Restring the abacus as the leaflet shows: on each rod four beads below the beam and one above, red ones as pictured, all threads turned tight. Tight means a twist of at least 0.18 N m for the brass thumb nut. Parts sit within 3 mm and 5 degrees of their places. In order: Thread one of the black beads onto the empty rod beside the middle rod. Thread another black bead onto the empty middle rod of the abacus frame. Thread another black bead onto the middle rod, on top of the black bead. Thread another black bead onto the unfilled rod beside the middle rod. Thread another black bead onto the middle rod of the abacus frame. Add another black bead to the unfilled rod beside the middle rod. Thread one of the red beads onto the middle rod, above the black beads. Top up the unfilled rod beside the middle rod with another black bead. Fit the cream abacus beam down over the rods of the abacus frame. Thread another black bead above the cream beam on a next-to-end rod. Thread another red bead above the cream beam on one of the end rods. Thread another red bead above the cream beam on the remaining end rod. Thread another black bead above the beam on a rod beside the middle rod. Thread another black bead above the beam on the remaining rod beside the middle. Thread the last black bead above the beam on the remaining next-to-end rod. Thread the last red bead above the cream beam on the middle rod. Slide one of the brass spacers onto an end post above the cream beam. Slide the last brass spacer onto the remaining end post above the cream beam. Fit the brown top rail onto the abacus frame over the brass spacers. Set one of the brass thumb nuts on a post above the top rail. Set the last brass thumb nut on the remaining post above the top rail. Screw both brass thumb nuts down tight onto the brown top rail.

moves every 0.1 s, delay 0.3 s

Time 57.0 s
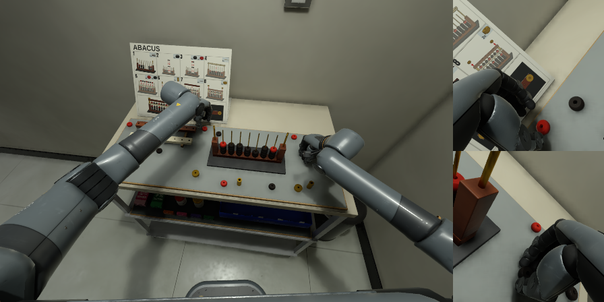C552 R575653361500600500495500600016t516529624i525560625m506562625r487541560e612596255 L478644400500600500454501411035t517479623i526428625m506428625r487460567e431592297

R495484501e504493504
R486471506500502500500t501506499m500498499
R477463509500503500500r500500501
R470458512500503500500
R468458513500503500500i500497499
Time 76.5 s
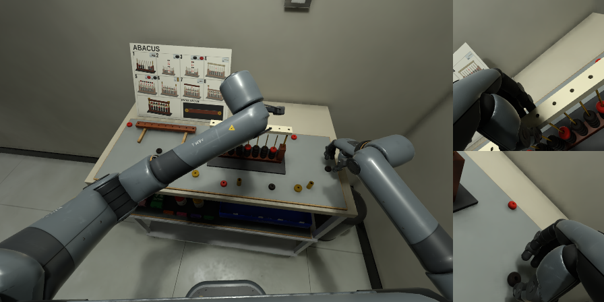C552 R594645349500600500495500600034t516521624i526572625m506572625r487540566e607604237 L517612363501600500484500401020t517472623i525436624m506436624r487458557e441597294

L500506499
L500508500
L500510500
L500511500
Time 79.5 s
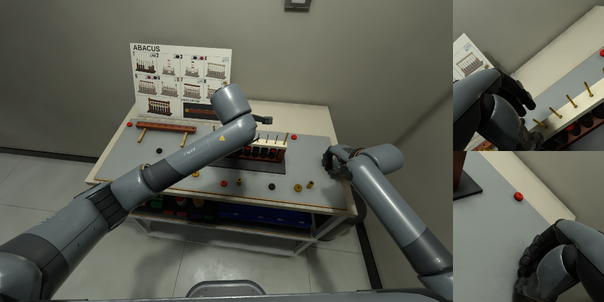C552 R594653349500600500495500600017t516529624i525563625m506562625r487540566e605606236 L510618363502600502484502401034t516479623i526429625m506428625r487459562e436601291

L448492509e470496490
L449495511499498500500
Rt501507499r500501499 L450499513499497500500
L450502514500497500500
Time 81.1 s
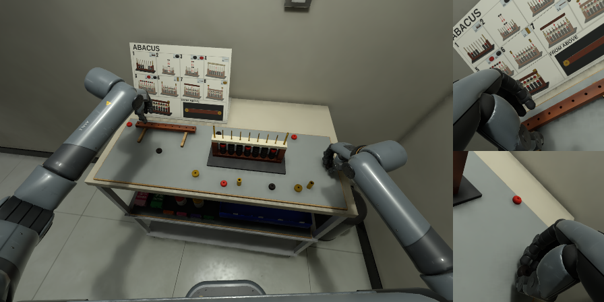C552 R593648349500600500495500600016t517530624i525563625m506562625r487541561e606605236 L426627390501600500499500400034t516479623i526428625m506428625r487460566e403594279

R465460507500503500500 L458524524501497500500
R465461507500503500500 L462522522
R464463507500504500500 L473518516500499501500
R463467506499504500500 L485513509500499501500
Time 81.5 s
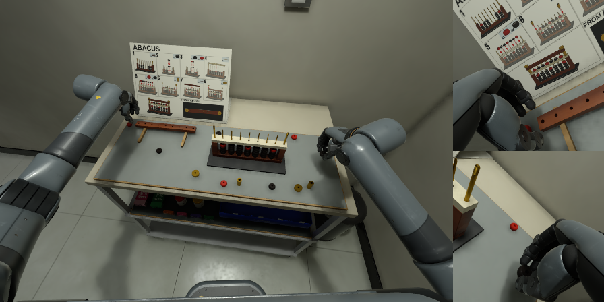C552 R581631351500600500500500600016t517530624i525563625m506562625r487541561e606605242 L406637400501600500502500400034t516479623i526428625m506428625r487460566e406590286

R461472506499503501500 L494507504
R460477507500503500500
R458485508500503500500
R456491508500503500500
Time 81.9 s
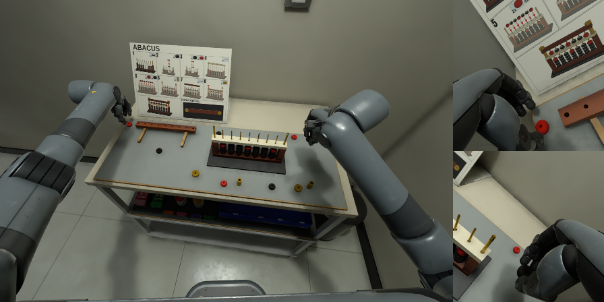C552 R565616354500600500505500600016t517530624i525563625m506562625r487541561e603605256 L396644406500600499504499400034t516479623i526428625m506428625r487460567e414582296

R455498508500503500500
R459503508500503500500
R470507506 L500500500
R482508503t499506499i500497499r500500499
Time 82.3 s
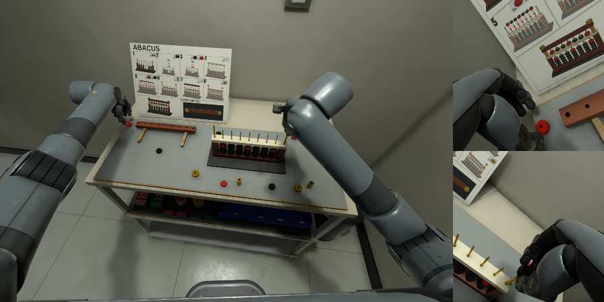C552 R546610358500600500510500599016t517530624i525563625m506562625r487541561e595605271 L396644406500600500504500400034t516479623i526428625m506428625r487460566e415582296

R493505500501500501500
R499502500
hold
hold
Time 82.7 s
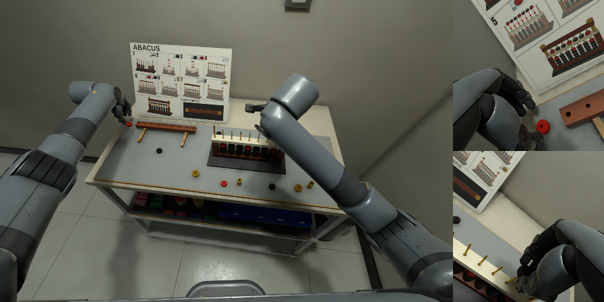C552 R535612360501600500512500599016t516530624i525563625m506562625r487541561e587606277 L396645406500600500504500400034t516479623i526428625m506428625r487460566e415582296

R500504500
R501509499e504500497
R501511499
R501511500
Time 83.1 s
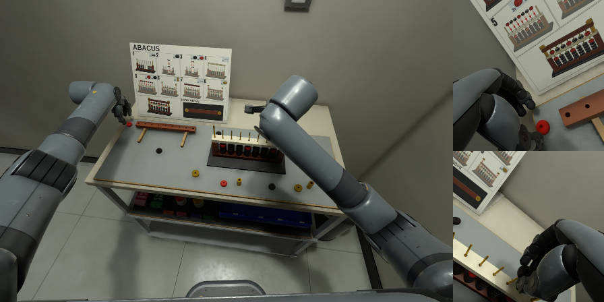C552 R534613360500600500512500599016t516530624i525562624m506562625r487541560e587606277 L396644406500600500504500400034t516479623i526428625m506428625r487460566e415582297

R500514500t501506498 L500500500
R500518500
R500519500
R500517500
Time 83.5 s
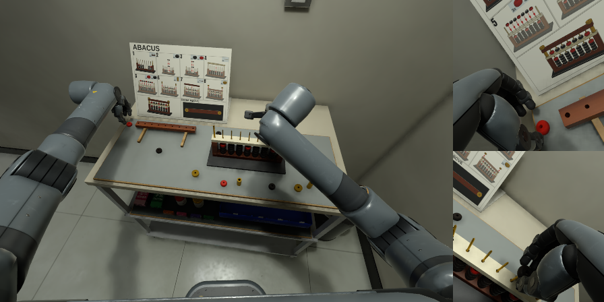C552 R535618360500600500512500599016t516530624i525562624m506562625r487541560e588607275 L396644407500600500504500400034t516479623i526428625m506428625r487460566e415582297

R500511499
hold
hold
R500500500
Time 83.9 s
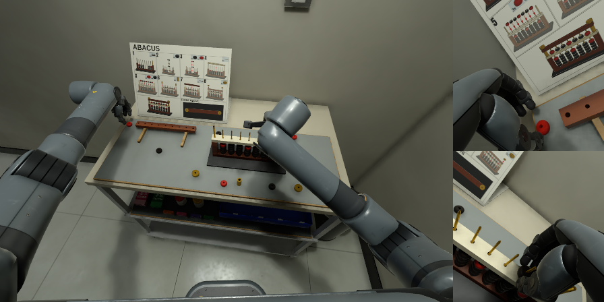C552 R535625360500600500512500599016t516530624i525563624m506562625r487541560e588608272 L396644407500600500504500400034t516479623i526428625m506428625r487460566e415582297

Rt501505500i500498500 L500501500t501497500i500503500m500503500
Rt500502500i500499500m500499500 L500507500t501495500i500505500m500505500
R500497500t500499500i500501500m500501500 L501514500i500505500m500505500
R500490500i500501500m500502500 L501518500t500496500i500505500m500505500
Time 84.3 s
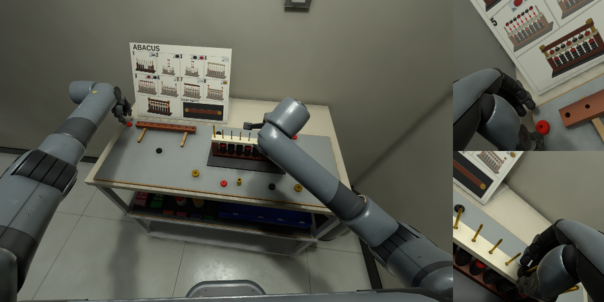C552 R535626360500600500512500599016t516530624i525563624m506562625r487541560e588609272 L396644407500600500504500400034t516479623i526428625m506428625r487460566e415582297

R502483502t500498500i500502500m500502500 L500518500t500496500i500505500m500505500
R510477508500498500500t500497500i500503500m500503500 L500514500i500505500m500505500
R519476514500496500500t500492500i501508500m500509500r500499503 L500508500t500497500i499505500m500505500
R527482520500494500500t500494500m500508499r500499505 Lt500501500i499505500m500505500
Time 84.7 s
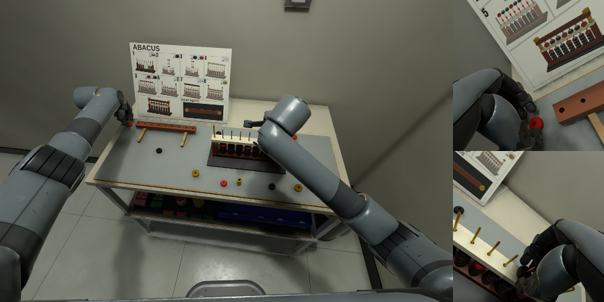C552 R535623360500600500512500599019t516529624i525564625m506564626r487541560e588608272 L396651406500600500504500400023t517473623i525434625m506434625r487460566e418581299

R532492525499493500500m500505499r500500505 Lt500499500i500501500m500501500
R531503526500492500500 Lt500495499i500502499m500502499r500500499
R530513524500492500500t501500500r500500502 Lr500500497
R528525522500492500500 Lt501493499i500502499m500502499
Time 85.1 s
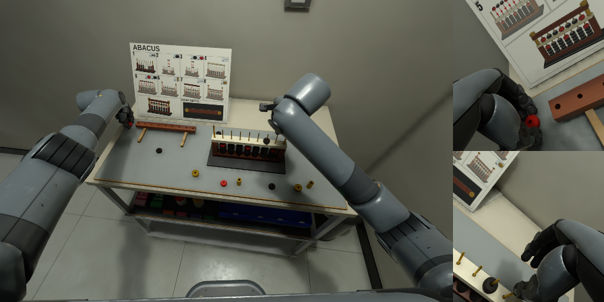C552 R544615367500600500505500600033t516522624i526571625m506572625r487540564e591605276 L396653407500600500504500400017t517473624i525439625m506439625r487460566e424577303

R526533521501492500500 Li500503499r500500497
R526537520501492500500
R525537520501493500500 Lr500499498
R523536519500493499500
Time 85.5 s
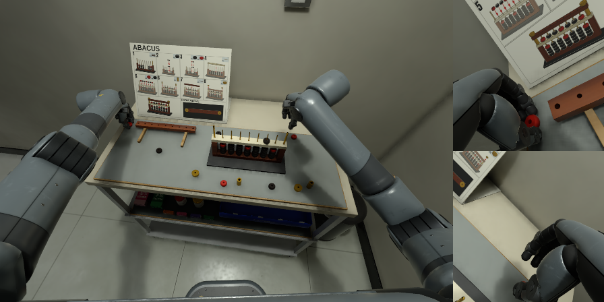C552 R556622377500600499493501600034t517522624i526572625m506572625r487540566e595601277 L396653407500600500504500400017t517472624i525439625m506439625r487460564e424577304

R521534517500493499500
R515527512501495500500
R507519507
R502510503
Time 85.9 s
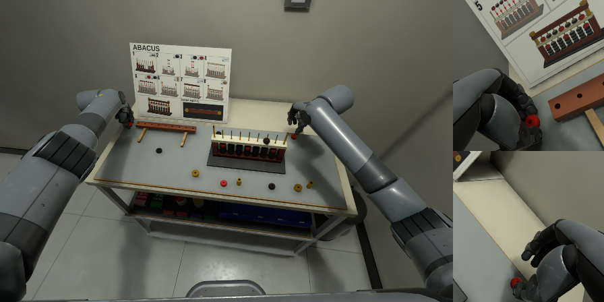C552 R567638385500600499481501598034t517522624i526572625m506572625r487540566e596600276 L396653407500600500504500400016t517472624i525439624m506439625r487459562e424577304

hold
hold
L501503500e497505496
L503496499e485517486
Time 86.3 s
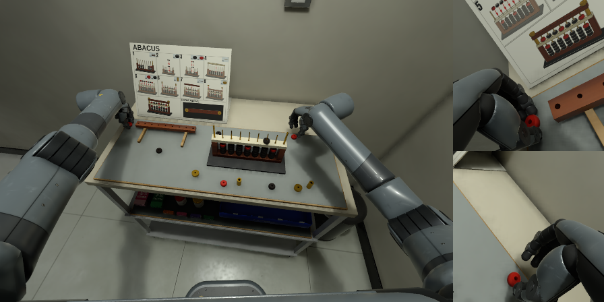C552 R570644388500600500478500598034t517522624i526572625m506572625r487540566e595600278 L396653407500600500504500400016t517472624i525439624m506439625r487459562e424577304

L506487498e477524478
L512478494501500500500e475528472
L524474489501501500500
L532471485500502500500
